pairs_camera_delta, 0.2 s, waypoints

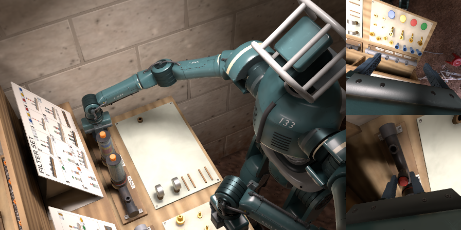R -293 89 1780, 6 62 78, 95 -28 15, 34. L 147 310 1174, 5 62 78, 48 67 -57, 110. Base. Camera 1530, -5 -62 -78

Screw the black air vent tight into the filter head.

R: position x=+0 y=+0 z=+0 rotation rx=-1.4 ry=-17.5 rz=-21.8 | L: position x=+0 y=+0 z=+0 | base forward=+0 left=+0 turn_left=+0.0
